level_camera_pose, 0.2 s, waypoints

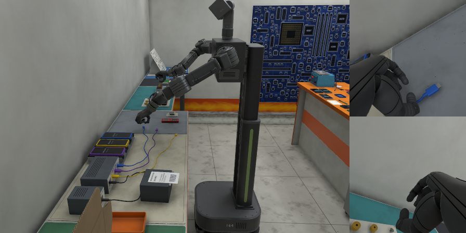R -128 483 2114, -50 84 22, -72 -54 44, 7, tips 15 25 91, 15 53 92, 6 37 62, -8 34 55, -18 33 50. L -202 647 1637, -3 99 13, 98 0 19, 9, tips 14 -24 90, 15 -55 91, 6 -37 63, -8 -34 56, -18 -33 50. Base. Camera 681, 0 34 94, 100 1 0
R468621779450584522428446544007t500500500i500500500m500500500r500500500l500500500 L449662659497599513598500519009t500500500i500500500m500500500r500500500l500500500 B500500500

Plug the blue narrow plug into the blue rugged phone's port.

L450665661498600509598500519009
